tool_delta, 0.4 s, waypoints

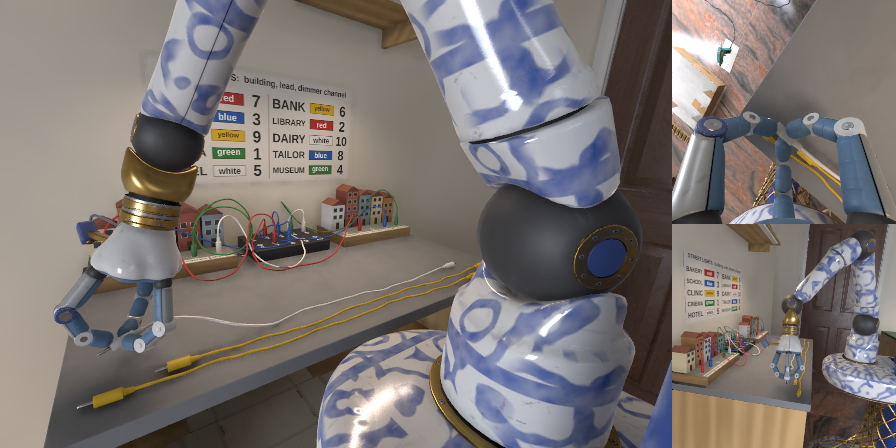R -247 241 322, -21 96 -19, 70 29 65, 12, tips 0 -17 132, 11 5 131, -11 6 131. Base. Camera 279, 1 25 97, 100 -4 0

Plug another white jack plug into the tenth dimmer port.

R500502495500500501488t500514490i482490484m519490483 B500499500
